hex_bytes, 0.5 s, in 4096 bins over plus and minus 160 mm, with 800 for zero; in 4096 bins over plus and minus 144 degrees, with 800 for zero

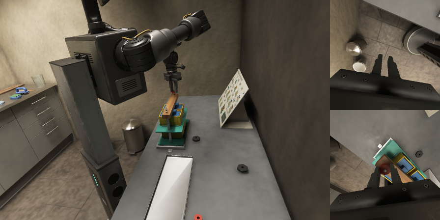R 3 432 1143, 0 100 0, 69 0 -72, 27. L -256 369 1508, 0 100 0, -11 0 -99, 16. Base. Camera 1486, -6 44 90, 99 13 0

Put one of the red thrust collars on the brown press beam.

801800897800800800CE5800800800800800800D9F800800800
